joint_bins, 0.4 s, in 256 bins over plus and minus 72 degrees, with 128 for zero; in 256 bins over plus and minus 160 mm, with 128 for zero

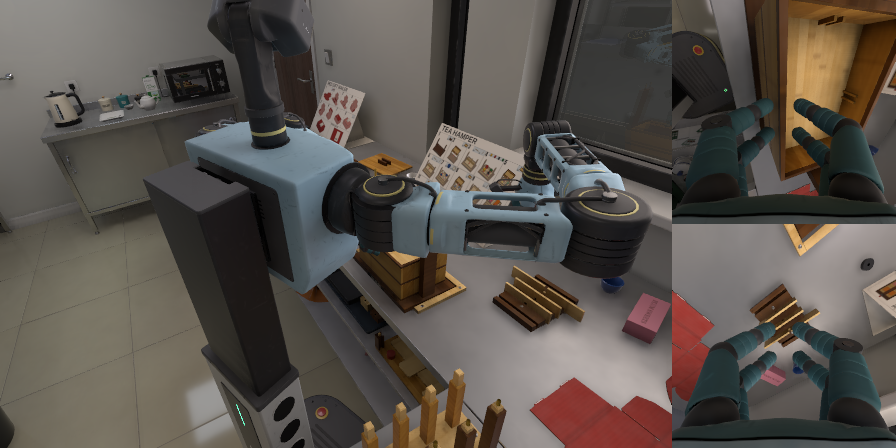R joints 94 72 -92 107 90 -87 -1, 466 -333 243, 8 1 -100, 80 59 7, 17, tips 18 -16 131, 19 17 131, -19 18 131, -19 -17 131. L joints 80 23 -105 128 -129 80 91, 336 -7 136, 32 -13 -94, 88 -32 34, 20, tips 19 17 130, 19 -19 130, -19 -19 131, -19 17 131. Torso joints 782. Base. Camera -315 -538 753, 58 61 -54, 69 -72 -9

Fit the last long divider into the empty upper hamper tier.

114 107 119 86 130 145 163 10 128 130 127 128 125 127 128 125 127 128 131 127 145 164 140 139 163 128 97 45 128 127 129 128 130 129 128 130 128 128 127 128 127 128 128 128
